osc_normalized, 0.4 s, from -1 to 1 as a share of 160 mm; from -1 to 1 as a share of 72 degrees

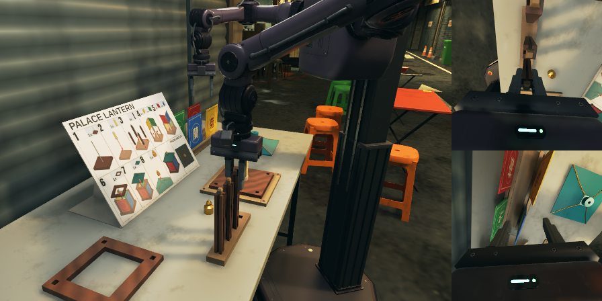R 434 -338 1030, 0 0 -100, -98 18 0, 62. L 461 288 941, 0 1 -100, 82 -57 0, 17. Base. Camera 649 930 1295, -23 -90 -37, -97 24 2

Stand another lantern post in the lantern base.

[0.000, 0.000, 0.000, 0.000, 0.000, 0.000, -0.13, -0.049, -0.065, 0.243, 0.000, 0.001, -0.056, 0.99, 0.000, 0.000, 0.000]
